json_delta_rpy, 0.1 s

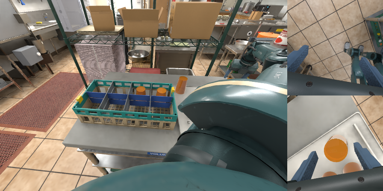R 108 -884 136, 10 -28 -95, -94 -34 0, 78. L 374 433 257, 0 0 -100, 0 -100 0, 110. Base. Head -45 42. Camera 89 -59 517, 53 -52 -67, -70 -71 0

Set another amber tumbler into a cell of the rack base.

{"right": {"position": {"x": 0.0, "y": 0.1, "z": -9.6}}}
